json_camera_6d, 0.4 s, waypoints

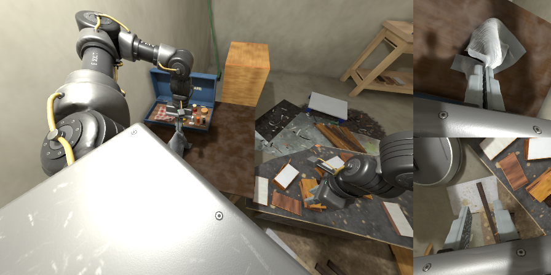R 360 202 472, 0 57 82, 68 -61 42, 31. L -134 -45 662, -17 77 62, -98 -16 -8, 2. Head 42 55. Camera 718, 0 -57 -82
{"right": {"position": [0.360, 0.202, 0.472], "rotation": [-0.738, -0.553, 0.388, 0.675, -0.606, 0.421], "gripper": 0.031}, "left": {"position": [-0.134, -0.045, 0.662], "rotation": [-0.035, 0.625, -0.780, -0.984, -0.157, -0.082], "gripper": 0.002}, "head": [0.732, 0.958]}

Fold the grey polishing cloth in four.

{"right": {"position": [0.361, 0.203, 0.472], "rotation": [-0.736, -0.554, 0.388, 0.677, -0.605, 0.420], "gripper": 0.031}, "left": {"position": [-0.086, -0.074, 0.604], "rotation": [0.215, 0.666, -0.714, -0.962, 0.017, -0.273], "gripper": 0.005}, "head": [0.729, 0.959]}
